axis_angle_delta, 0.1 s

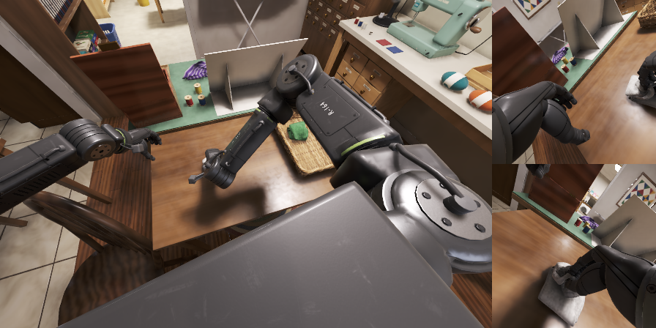R 468 -44 51, 21 10 -97, 96 -21 19, 4, tips 12 31 105, 18 47 105, 3 48 106, -11 45 102, -24 47 92. L 535 110 152, -4 -10 -99, -89 45 -1, 50, tips 13 -8 104, 18 -70 105, 3 -70 105, -10 -71 102, -23 -72 92. Base. Head -25 59. Camera 115 -28 608, 46 -21 -86, -42 -91 0

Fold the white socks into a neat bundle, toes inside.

right position: -1.3 0.3 -0.6; rotation: -0.31 0.84 0.45 5.6; gripper: 1.3; thumb: 0.1 -0.6 -0.1; index: -0.1 0.8 -0.1; middle: 0.1 0.6 -0.1; ring: 0.0 0.8 0.1; little: -0.1 0.7 0.0
left position: 0.0 0.0 0.0; thumb: 0.0 0.0 0.0; index: 0.0 0.0 0.0; middle: 0.0 0.0 0.0; ring: 0.0 0.0 0.0; little: -0.1 -0.1 0.0
base: 0.0 0.0 0.0
head: 0.1 0.0
